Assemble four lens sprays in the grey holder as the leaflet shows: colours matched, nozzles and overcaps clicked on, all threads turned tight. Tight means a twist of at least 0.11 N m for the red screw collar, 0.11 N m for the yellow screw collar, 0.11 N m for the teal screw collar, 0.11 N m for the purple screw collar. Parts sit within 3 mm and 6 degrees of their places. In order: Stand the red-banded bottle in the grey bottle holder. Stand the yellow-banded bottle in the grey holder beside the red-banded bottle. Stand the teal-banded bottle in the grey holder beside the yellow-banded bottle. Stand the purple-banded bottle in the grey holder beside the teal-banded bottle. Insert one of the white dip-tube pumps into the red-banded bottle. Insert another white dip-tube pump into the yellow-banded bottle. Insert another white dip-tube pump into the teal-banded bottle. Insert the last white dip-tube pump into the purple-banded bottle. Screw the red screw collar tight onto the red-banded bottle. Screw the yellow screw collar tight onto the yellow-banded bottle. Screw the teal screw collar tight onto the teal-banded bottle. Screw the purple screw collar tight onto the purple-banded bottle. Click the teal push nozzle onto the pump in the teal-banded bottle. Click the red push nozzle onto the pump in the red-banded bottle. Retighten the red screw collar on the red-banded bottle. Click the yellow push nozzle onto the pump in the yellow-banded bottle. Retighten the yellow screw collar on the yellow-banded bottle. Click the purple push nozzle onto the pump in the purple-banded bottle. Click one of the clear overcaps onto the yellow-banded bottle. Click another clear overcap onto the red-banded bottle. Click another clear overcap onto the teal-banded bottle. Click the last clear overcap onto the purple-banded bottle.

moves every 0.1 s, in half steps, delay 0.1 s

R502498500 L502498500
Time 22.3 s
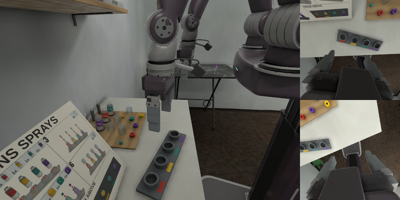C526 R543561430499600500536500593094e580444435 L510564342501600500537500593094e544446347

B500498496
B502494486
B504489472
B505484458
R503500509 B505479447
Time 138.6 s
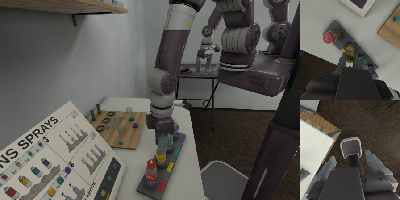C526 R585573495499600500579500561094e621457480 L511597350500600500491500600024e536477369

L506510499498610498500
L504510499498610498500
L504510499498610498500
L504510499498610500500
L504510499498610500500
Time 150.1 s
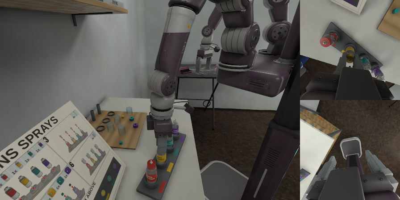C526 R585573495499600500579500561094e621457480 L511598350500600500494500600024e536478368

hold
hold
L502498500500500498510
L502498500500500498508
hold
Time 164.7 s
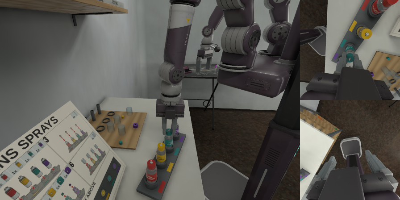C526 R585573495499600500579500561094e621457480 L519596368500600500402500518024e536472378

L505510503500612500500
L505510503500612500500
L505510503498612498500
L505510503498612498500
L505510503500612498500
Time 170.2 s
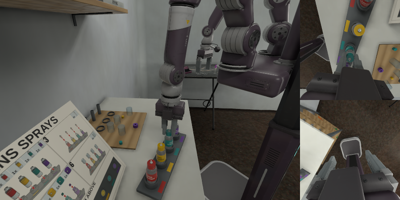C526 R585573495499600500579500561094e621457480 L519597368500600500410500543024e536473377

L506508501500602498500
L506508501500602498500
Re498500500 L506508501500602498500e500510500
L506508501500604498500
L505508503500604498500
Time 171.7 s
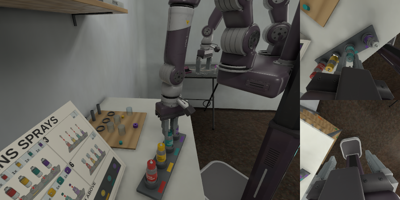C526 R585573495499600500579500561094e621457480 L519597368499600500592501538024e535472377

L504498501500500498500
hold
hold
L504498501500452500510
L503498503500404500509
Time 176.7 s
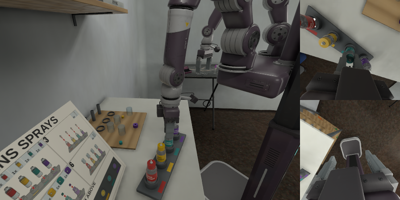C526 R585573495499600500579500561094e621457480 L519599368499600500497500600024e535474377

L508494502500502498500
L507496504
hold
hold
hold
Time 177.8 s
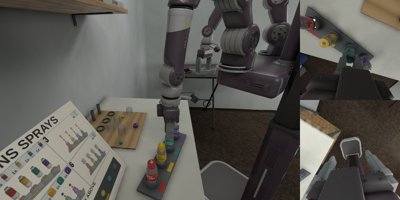C526 R585573495499600500579500561094e621457480 L519598368500600499498501600029e535473377

hold
L502494500
L502472500
L497448505500502500500
L476448527502512500500
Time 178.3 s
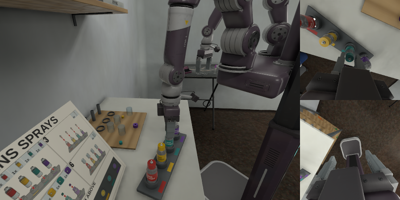C526 R585573495499600500579500561094e621457480 L520596368501600500498500600032e536471378

L456464552502518500500
L439492565502504500500
L432516567502484500505
L432526567502472500500
L434526568502472500500
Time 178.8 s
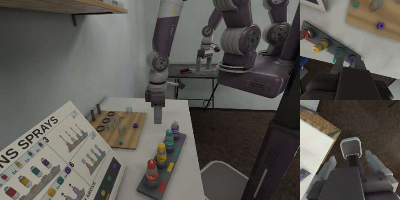C526 R585573495499600500579500561094e621457480 L507590381501600500500500600037e533468389

L436528570502490502500
L435530574502508502500
L437532572502516502500
L443532563502518500500
L457532546502514502500
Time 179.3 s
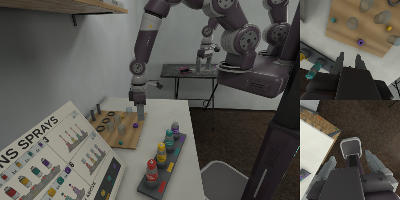C526 R585573495499600500579500561094e621457480 L489599400501600500495500600037e521479402

L475530529502508502500
L491518514
hold
hold
hold
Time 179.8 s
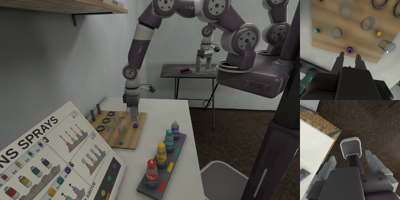C526 R585573495499600500579500561094e621457480 L483605408501600500502500600037e517487407

L502514500
L500528500
L500534498
L502536498500500502500
L504534499
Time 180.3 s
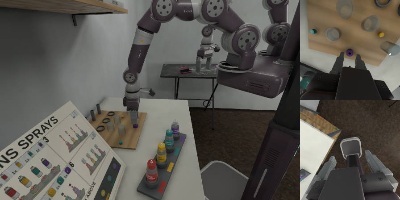C526 R585573495499600500579500561094e621457480 L482610408501600500502500600037e515491407

L504530501
L502518500
L502506498
hold
hold
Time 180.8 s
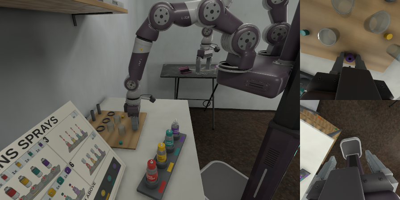C526 R585573495499600500579500561094e621457480 L482617408500600500502500600037e513497407

L502498500500500500481
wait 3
L504498501500500500493
L504498501500500500504
hold
L502498498
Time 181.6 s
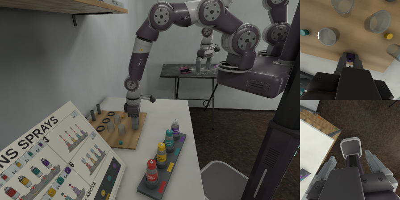C526 R585573495499600500579500561094e621457480 L482617408500600500502500600024e513497407

hold
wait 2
L511476496
L522452491500498500500
L541442482500494500500
L559442474500492500500
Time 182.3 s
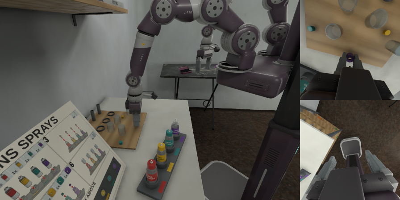C526 R585573495499600500579500561094e621457480 L486611406500600500501500600024e515492406

L573444467500490500500
L579448464498488498500
L581454464498486498500
L583456465500484498500
L584456463500482498500
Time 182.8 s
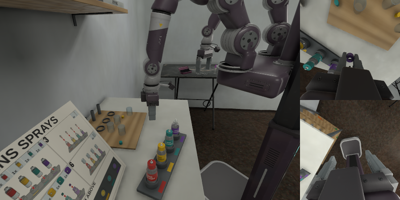C526 R585573495499600500579500561094e621457480 L505597397499600500490500599024e526475400

L584458463498480498500
L579466464498480498500
L570476468500482500500
L550492478500486500500
L532508486498490498500
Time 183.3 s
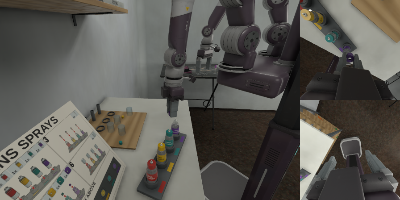C526 R585573495499600500579500561094e621457480 L525588388499600501473499596024e540463392

L516512493
L507510497500498500500
L502506500
L502502500
hold
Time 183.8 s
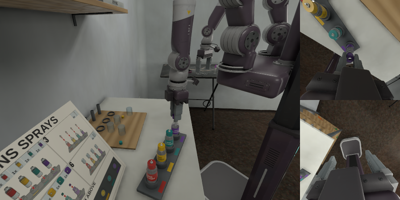C526 R585573495499600500579500561094e621457480 L528591386500600500469500595024e539465390

hold
hold
L504508501
L506516501
L504512501
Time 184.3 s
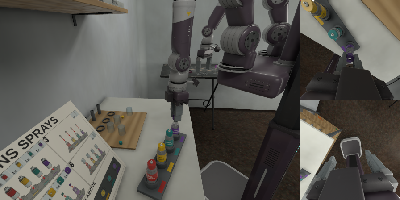C526 R585573495499600500579500561094e621457480 L528593386500600500469500595024e538466390

L502504500
L502504500
L502510500
L502514500
L502512500
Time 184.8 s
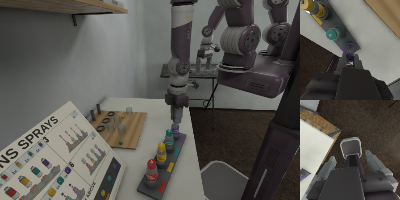C526 R585573495499600500579500561094e621457480 L528596387500600500469500595024e537469389

L502506500
L504506501
hold
hold
L502506500500532500500
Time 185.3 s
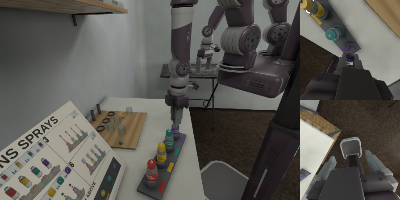C526 R585573495499600500579500561094e621457480 L528596386500600500469500595024e536470389

L502508500500568500500
L502508500500592500500
L502508500500606500500
L502508502498612500500
L502508502498614500500
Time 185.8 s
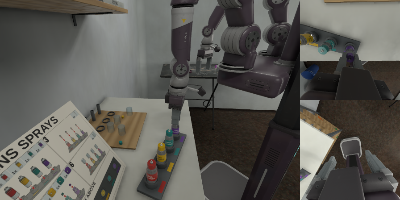C526 R585573495499600500579500561094e621457480 L528596386500600500543500590024e536470389

L502508500498614500500
L502508500500614498500
L502508500500614498500
L502508502498614500500
L503508503498614500500
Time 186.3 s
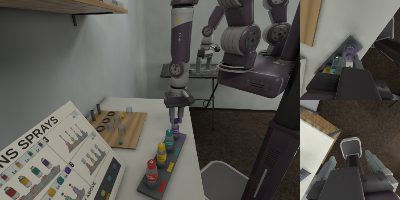C526 R585573495499600500579500561094e621457480 L528597386500600500600500505024e536470389

L503508503500614500500
L502508500500614500500
L502508500500606500500
L503502503500566500500
L503498503
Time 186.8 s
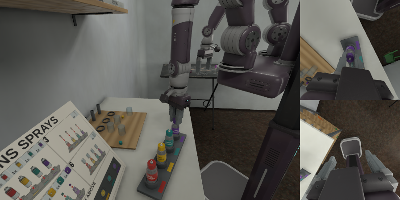C526 R585573495499600500579500561094e621457480 L528597386499600500558500418024e537470389

hold
hold
hold
L504496501500454498510
L504496501502406498508
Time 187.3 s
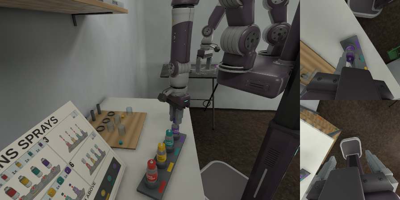C526 R585573495499600500579500561094e621457480 L528596386500600500558500419025e538470389

L502498500502390500500
L502498500500390500500
L502498500500392500500
L502498500502392500500
L502498500502390500500
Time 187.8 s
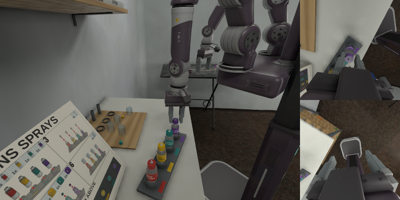C526 R585573495499600500579500561094e621457480 L528596387500600500600500509032e537469389

L502500500500390500500
L502500500500392500500
L502498500502392500500
L502498498502390500500
L502500498500390500500
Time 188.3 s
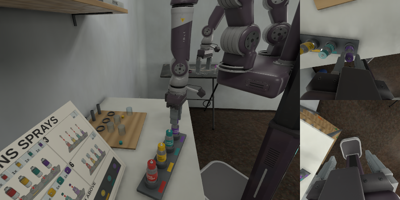C526 R585573495499600500579500561094e621457480 L528596387500600500540500591032e537469389

L502500500500392500500
Re502500500 L504498501502392500500e493500496
L502498500502390500500
L502500500502390500500
L502498500502392500500
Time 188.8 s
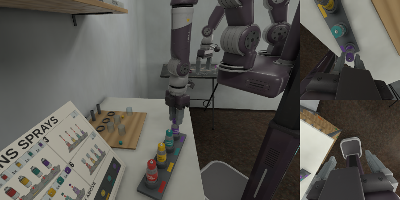C526 R585573495499600500579500561094e621457480 L528596387500600500440500580032e537470389

L502496498500392500500
L502498500500390500500e494498499
L502498500500390500500e502500500
L502498500502392500500e502500500
L502498500502392500500e502500500
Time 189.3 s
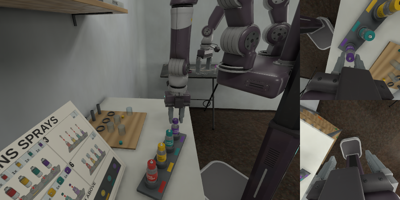C526 R585573495499600500579500561094e621457480 L528596387500600500401500486032e536469389

L502498500500392500500e502500500
L502498500500390500500e502500500
L502500500500390500500e502502500
L502498500500394500500e502500500
L502498500500410500500e502500500
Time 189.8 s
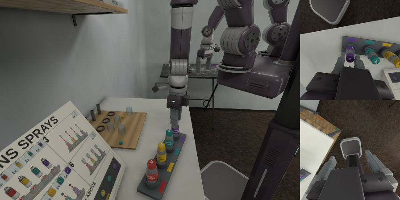C526 R585573495499600500579500561094e621457480 L528596387500600500463500407032e537470389

L502498500500432500486e502500500
L502498500500464500500e460496485
L502498500500490500500e460496485
L502500500500498502500e468498487
L504500501499504504500e472500490
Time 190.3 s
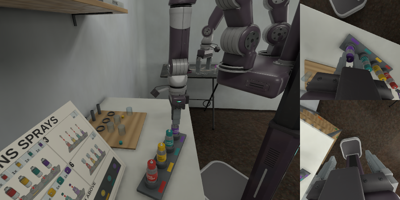C526 R585573495499600500579500561094e621457480 L528596387501600501503501400024e535469389

L504504501499528504493e472504488
L504508501499562504504
L504510501499588504500e520514502
L504510501500604500500e504512499
L502508500500610498500e497510497
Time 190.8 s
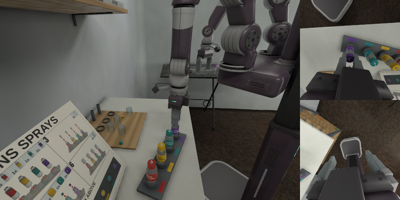C526 R586573495499600500579500561094e621457480 L528596386499600500454500411024e537470389

L502508500498612498500
L502508502498612498500
L503508503500612500500
L504508501500612500500
L504508501498612498500
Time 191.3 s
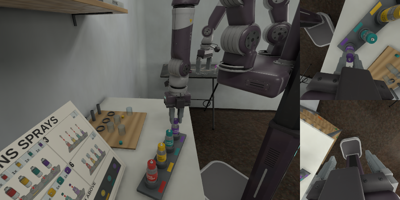C526 R585573495499600500579500561094e621457480 L528597386499600500400499496024e538470389

L503508503498610498500
L504508501498610498500
L504508501500612500500
L504508501500612500500
L504508501498612498500
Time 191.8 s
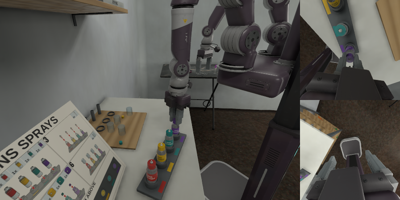C526 R585573495499600500579500561094e621457480 L528597386499600500447500585024e537470389

L504508501498612498500
L504508501498612498500e498510500
L504508501498612498500e498508500
L504508501500612500500e500508500
L504508501500610500500e498508498
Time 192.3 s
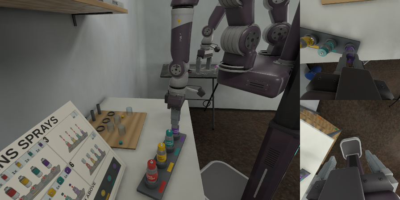C526 R585573495499600500579500561094e621457480 L528597386500600500548500588024e537470389

L504508501498610498500e498508500
L504508501498612498500e500510502
L504508499498612500500e498508498
L504508499500612500500e500508498
L504508499498612500500e498508498
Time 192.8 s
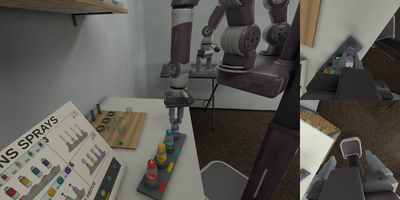C526 R585573495499600500579500561094e621457480 L528597386499600500600501503024e537471389

L502508498498612500500e496508499
L502508500498612500500e496508499
L502506500498604500500e498508500
L502502498500564500500e500504500
L502498498500522500500e500500500
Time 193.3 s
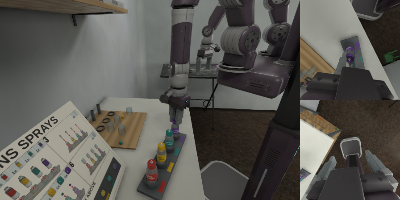C526 R585573495499600500579500561094e621457480 L528597386500600500558500418024e537471389

Le479496493
L502498500e477496495
Le479496493
Le477498493
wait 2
L502496500500454500510
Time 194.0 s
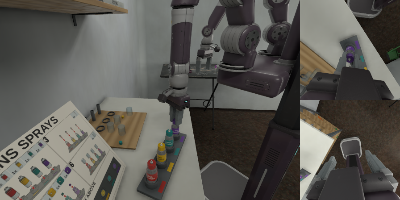C526 R585573495499600500579500561094e621457480 L528597386500600500554500416024e537470389

L503496503500406500509
L502498502502388500500
L502498500502388500500
L502498498500390500500
L502500500500390500500
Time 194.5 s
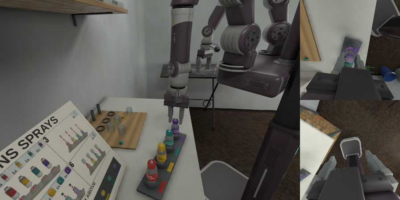C526 R585573495499600500579500561094e621457480 L528597386500600500598500479033e537470389

L502500500502388500500
L502498500502388500500
L502498498500390500500
L502498500500390500500
L502498500502390500500
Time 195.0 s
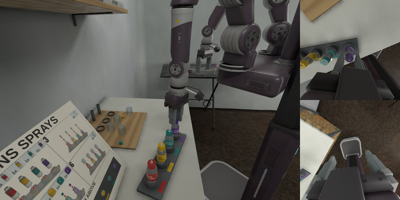C526 R585573495499600500579500561094e621457480 L528597386500600500565500576033e537470389

L502498500502390500500
L504500499500388500500
L502500498500388500500
L502498500502390502500
L504498501502390502500
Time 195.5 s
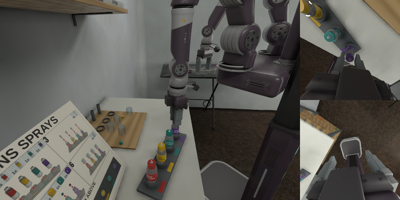C526 R585573495499600500579500561094e621457480 L528597386500600500464500593033e537470390

L502500500500390500500
L504500501500388500500
L502498498500390500500
L502498498502392500500
L502498500502408502500
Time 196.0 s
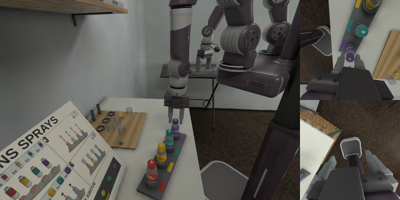C526 R585573495499600500579500561094e621457480 L528597386500600499401501513033e535470389

L502496500500432502485
L502498500500462500500
hold
hold
L502500500500506500493
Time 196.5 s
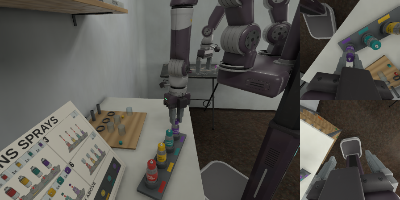C526 R585573495499600500579500561094e621457480 L528597386500600500409500459024e536470389

L502504500500528502504
L502508500500556502500
L502510500500580500500
L502510500498596498500
L502510500498604498500
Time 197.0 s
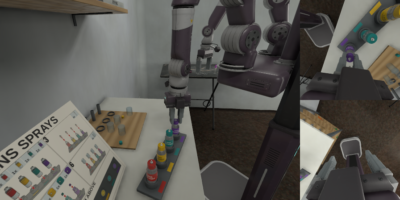C526 R585573495499600500579500561094e621457480 L528597386499600500400499496024e537470389

L502510500500604498500
L504510501500600500500
Re498500500 L503510503500598500500e513512505
L503510503498598498500
L504508501498602498500
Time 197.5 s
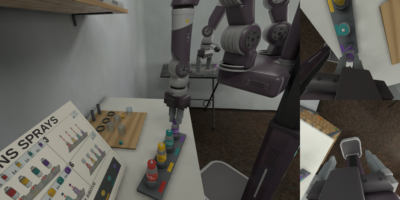C526 R585573495499600500579500561094e621457480 L528597386500600500438500578024e538471390

L504508501500604498500
L504508501500604498500
L504508501498604498500
L504508501498604500500
L504508501498604500500
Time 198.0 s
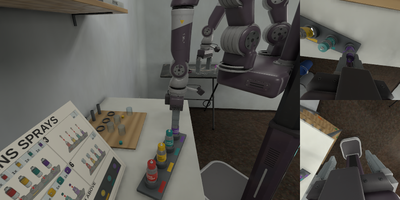C526 R585573495499600500579500561094e621457480 L528597386500600500528500596024e537471389

L502510500498604498500
L502510500498604498500
L504508501500602498500
L504504501500570498500
L504500501500530500500
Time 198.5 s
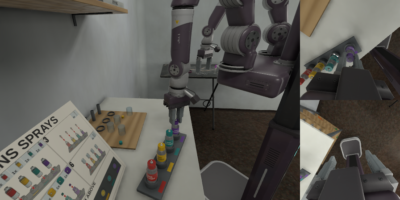C526 R585573495499600500579500561094e621457480 L528597386500600500595500532024e537471389

hold
L504498501
hold
hold
L502500502500452498510
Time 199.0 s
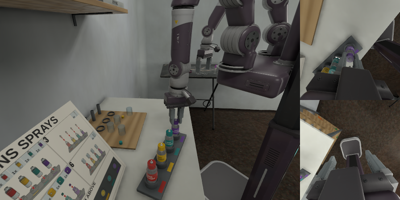C526 R585573495499600500579500561094e621457480 L528597386500600500598500519024e537471389

L502500502500404498508
L504500501500390500500
L504498501502390500500
L502498500502388500500
L502500498500388500500
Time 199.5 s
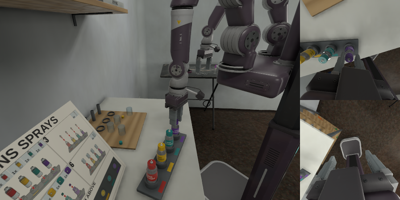C526 R585573495499600500579500561094e621457480 L528597387500600500555500583032e537471389

L502500500500390500500
L504498501500390502500
Re502500500 L502498500502394502500e497500497
L504498501502400500500
L502500498500400500500
